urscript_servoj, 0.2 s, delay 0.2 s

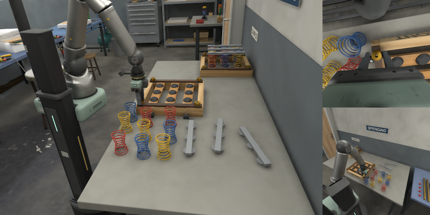R joints 101 18 21 137 -16 26 -168, 90 -336 80, -1 -1 -100, 98 20 -1, 39. Torso joints 490. Base. Camera -841 -911 628, 79 39 -48, 41 -91 -6
servoj([1.7581, 0.3208, 0.3710, 2.3944, -0.2771, 0.4571, -2.9236])
rq_move(165)
set_torso([0.490])
set_base([0.000, 0.000, 0.0000])

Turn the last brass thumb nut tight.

servoj([1.7513, 0.3195, 0.3645, 2.3917, -0.2717, 0.4623, -2.6038])
rq_move(214)
set_base([0.000, 0.000, -0.0001])
